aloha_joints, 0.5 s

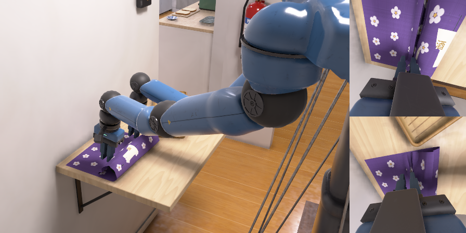R joints 8 27 77 0 -95 87, 622 -295 49, 14 -2 -99, -99 9 -14, 15. L joints -32 53 30 -4 -75 -62, 638 -116 48, 14 -1 -99, -99 8 -14, 15. Torso joints 725. Base. Camera 28 864 828, 30 -83 -48, -93 -36 3
[-0.559, 0.921, 0.515, -0.068, -1.311, -1.084, 0.16, 0.147, 0.471, 1.335, 0.004, -1.662, 1.516, 0.16, 0.725, 0.000, 0.000, 0.000]

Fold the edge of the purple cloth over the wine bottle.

[-0.543, 0.864, 0.724, -0.075, -1.433, -1.109, 0.27, 0.141, 0.493, 1.406, 0.006, -1.730, 1.523, 0.27, 0.725, 0.000, 0.000, 0.000]
